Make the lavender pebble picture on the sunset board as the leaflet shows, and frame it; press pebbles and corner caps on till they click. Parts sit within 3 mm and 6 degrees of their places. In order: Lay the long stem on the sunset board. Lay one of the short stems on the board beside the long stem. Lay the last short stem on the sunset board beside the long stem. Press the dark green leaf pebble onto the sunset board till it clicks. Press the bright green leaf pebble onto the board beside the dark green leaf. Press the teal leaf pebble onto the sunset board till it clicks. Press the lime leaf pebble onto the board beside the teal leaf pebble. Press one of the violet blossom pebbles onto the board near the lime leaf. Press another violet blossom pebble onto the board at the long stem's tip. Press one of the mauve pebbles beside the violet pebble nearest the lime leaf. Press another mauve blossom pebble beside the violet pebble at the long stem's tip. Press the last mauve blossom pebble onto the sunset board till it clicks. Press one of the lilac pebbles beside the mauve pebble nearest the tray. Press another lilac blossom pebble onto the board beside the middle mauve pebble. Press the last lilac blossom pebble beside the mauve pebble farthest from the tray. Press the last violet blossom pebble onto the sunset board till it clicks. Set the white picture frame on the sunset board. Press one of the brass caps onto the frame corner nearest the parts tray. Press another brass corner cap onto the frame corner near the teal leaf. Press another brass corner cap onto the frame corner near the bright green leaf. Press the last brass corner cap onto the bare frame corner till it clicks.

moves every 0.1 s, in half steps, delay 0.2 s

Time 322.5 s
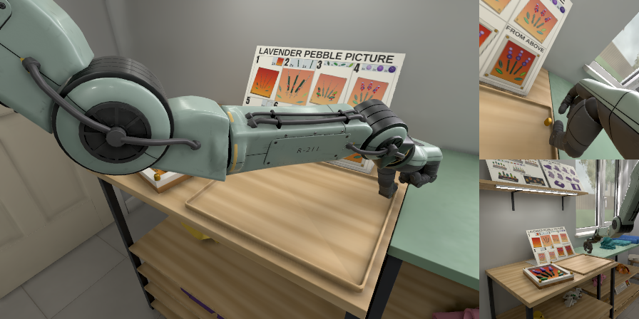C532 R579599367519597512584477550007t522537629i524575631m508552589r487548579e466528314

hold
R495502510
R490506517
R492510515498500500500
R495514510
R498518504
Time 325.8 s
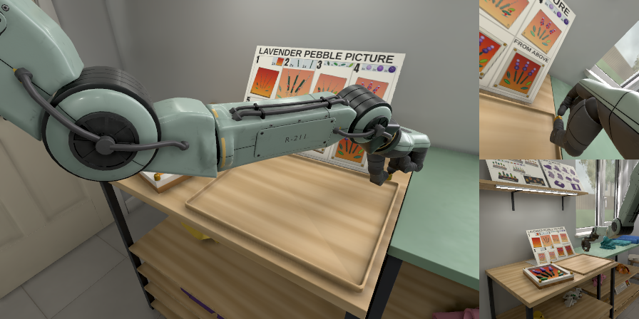C532 R573592373520597511583477550002t522541629i524569631m508554578r487550569e458533315

R418490566
R416492565
R414494565
R414494565
R416496565
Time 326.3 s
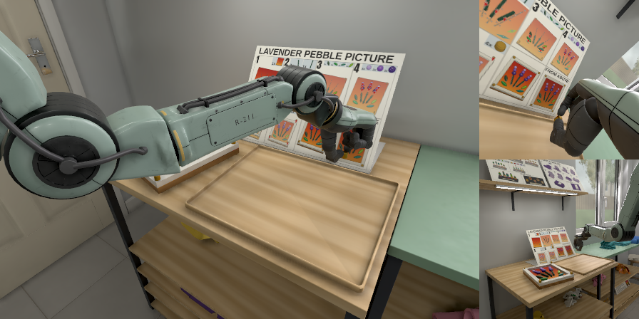C532 R550588390520597511584477550002t522541629i524569631m508554578r487550569e443539318

R416496565
R416498565
R416498565
R414498565
R416500565
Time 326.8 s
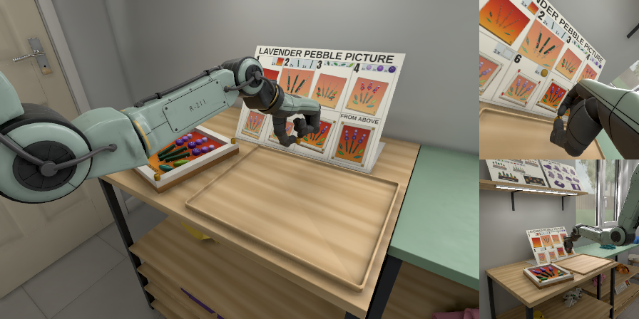C532 R527587409520597511584477550002t522541629i524569631m508554578r487550569e433541321

R416500565
R416500565
R416502565
R416504565
R416504565
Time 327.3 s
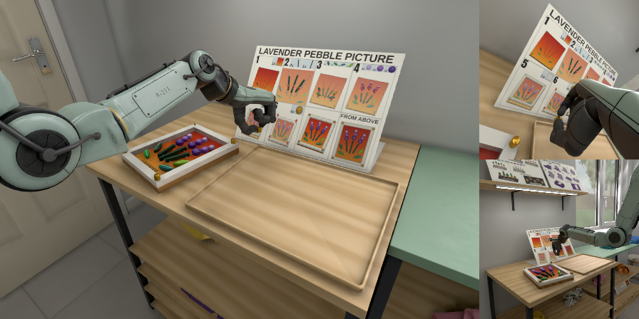C532 R503587427520597511584477550002t522541629i524569631m508554578r487550569e427540327

R414506565
R414506565
R417506563
R419506564
R421508562
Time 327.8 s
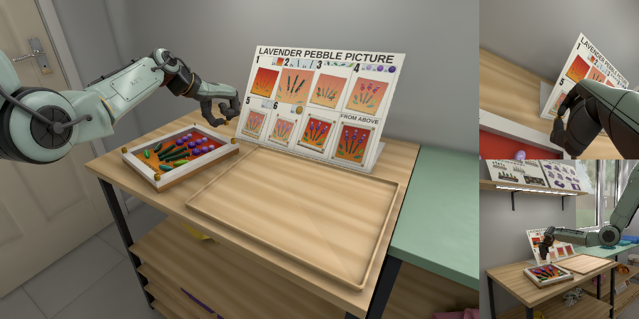C532 R479589446520597511584477550002t522541629i524569631m508554578r487550569e422536339

R427508556
R439508546
R454508535
R469508523
R480506516
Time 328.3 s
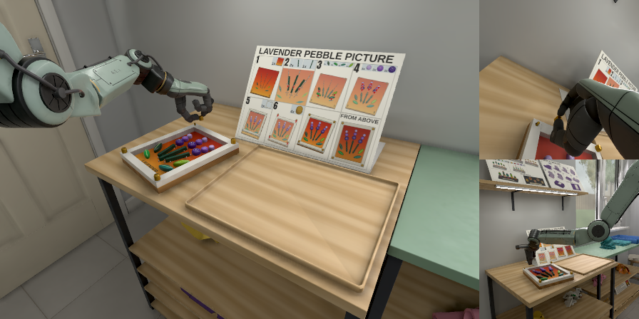C532 R460591461520597511584477550002t522541629i524569631m508554578r487550569e416529352

R489506509
hold
R498500502
hold
R500502500
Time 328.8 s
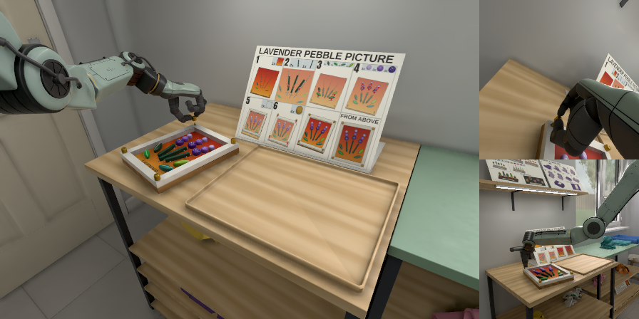C532 R456592464519597511584478550002t522541629i524569631m508554578r487550569e415528354

hold
hold
hold
R500504498
R500510498502500500500
R500508498
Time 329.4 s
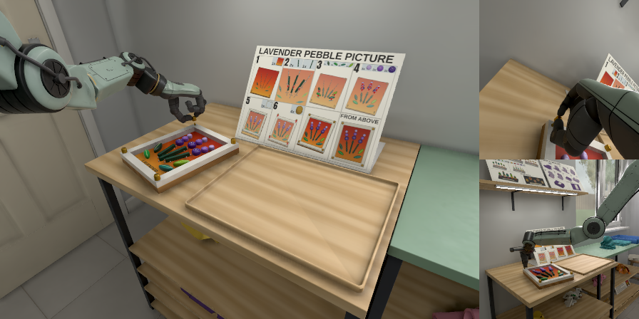C532 R456593464519597511583478550002t522541629i524569631m508554578r487550569e415527354

hold
R500506500
R500514500
hold
hold
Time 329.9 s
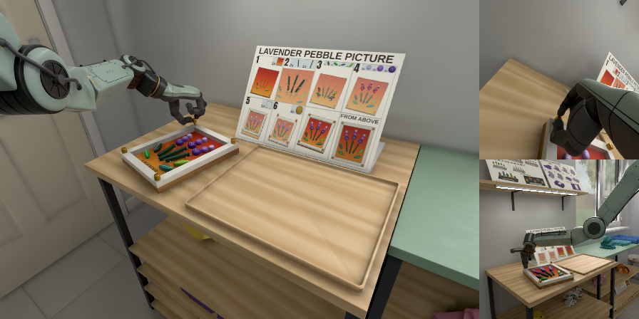C532 R456595464519597512584477550002t522541629i524569631m508554578r487550569e415528354

hold
hold
R500504500t500506497i501493496m500500501
R500510500t501510495i502490494r500501500
R500514500m500500499r500501499
R498518498t501511495i502489494
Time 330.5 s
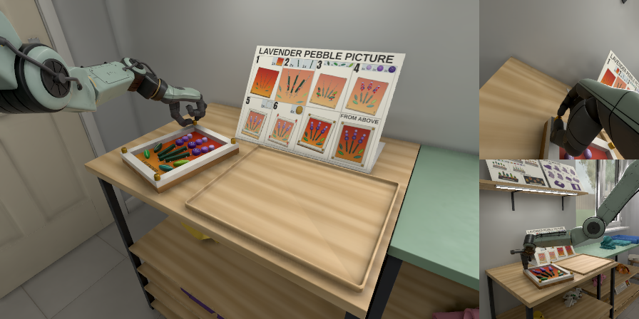C532 R456596464519597512584477550002t522541629i524569631m508554578r487550569e415527355

R498522498t501511496m500500498r500501499
R500524498498500500500
R500524498r500500499
R500522498
R500512498
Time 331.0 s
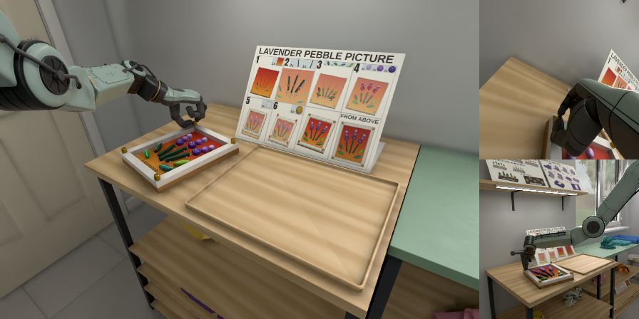C532 R455597464520597513583476550001t522541628i524570631m508554576r486552568e415527356

R500502498
R502496498
R502492498
hold
hold
